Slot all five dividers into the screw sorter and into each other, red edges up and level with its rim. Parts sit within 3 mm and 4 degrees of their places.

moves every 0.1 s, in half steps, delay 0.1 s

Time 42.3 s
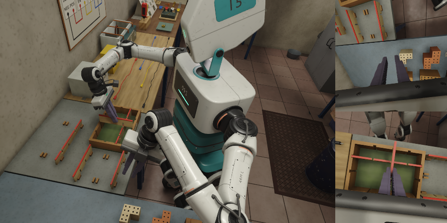C544 R455699435533594495484500401005e459642509 L482671348468594493594531483022e545630295

R496512500
R500514500
R501516498
R500518500
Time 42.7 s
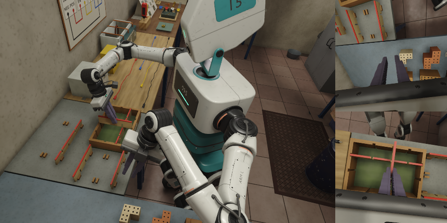C544 R454701435533594494484500401005e459643509 L482671348468594493594531483022e545630295

R500518500e500500500
R500522500
R498524499
R498524499
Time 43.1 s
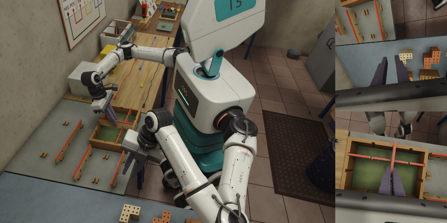C544 R454705435533594494484500401005e459643509 L482671349468594493594531483022e545630295

R500524500
R500526500
R500526500
R500524500
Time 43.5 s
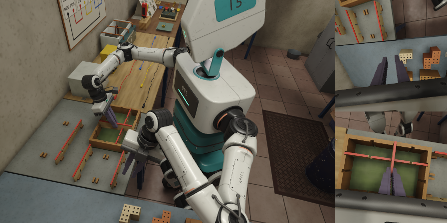C544 R454709435534594494484500401005e459645509 L482671348468594493594531483022e545631295

R500522500
R500518500
R500514500
hold
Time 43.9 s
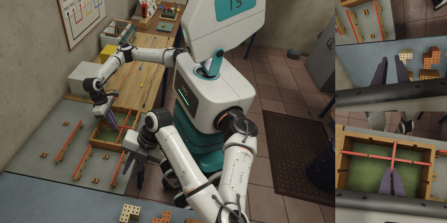C544 R454713435533594494484500401005e459647509 L482671348468594493594531483022e545631295

R498506499
hold
hold
R500500500
hold
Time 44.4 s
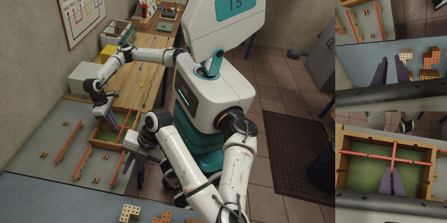C544 R454713435533594495484500401005e459647509 L482671348468594493594531483022e545631295

hold
hold
R500500500500500500517
hold
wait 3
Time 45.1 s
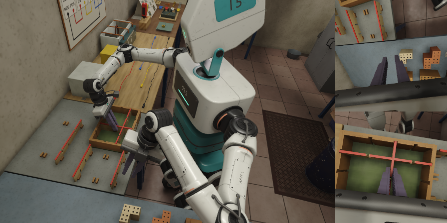C544 R454713435533594495484500401019e459647509 L482671348468594493594531483022e545630295

hold
R500498500
R498494499
R498480499
R501458498
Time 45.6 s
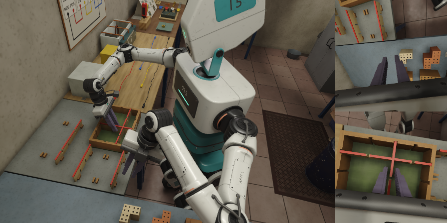C544 R454713435532594495484500401022e459647509 L482671348468594493594531483022e545630295

R497446496499504502500
R486448493499510506500
R470462485496524512500
R447482473493542519500
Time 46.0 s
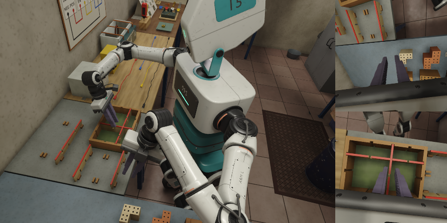C544 R453703434530595493480499402022e459643509 L482671348468594493594531483022e545631295

R428496461490558524512
R417498456485568524500
R414498454483570520500
R414500456483570511500
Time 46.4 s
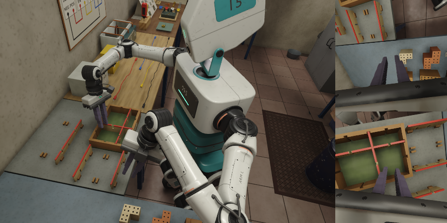C544 R439700426509597478444486418023e459642511 L482671348468594493594531483022e545631295

R416500457483568503500
R419500456483566494500
R421504457485566486500
R423510458488564480500
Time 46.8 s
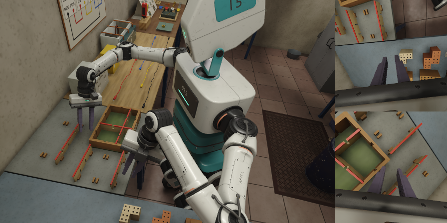C544 R420700417492594467412478459034e458643507 L482671348468594493594531483022e545630295

R428518461492560476500
R437524466495554475500
R450524475497542479500
R470518485499526488500
